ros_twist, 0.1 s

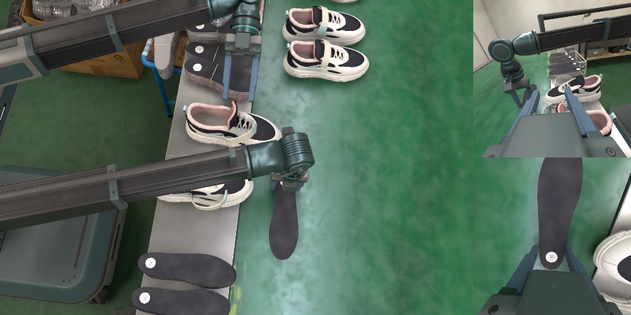R 868 103 20, 1 0 -100, -100 -8 -1, 52. L 732 252 192, 1 -96 -28, -100 0 -5, 48. Camera 789 -225 1087, -4 34 -94, 99 12 0

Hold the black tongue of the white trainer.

right_twist: {linear: {x: -0.003, y: 0.000, z: 0.010}, angular: {x: 0.00, y: 0.00, z: 0.00}}
right_gripper: {position: 0.048}
left_twist: {linear: {x: 0.005, y: 0.002, z: -0.005}, angular: {x: 0.00, y: 0.00, z: 0.00}}
left_gripper: {position: 0.048}
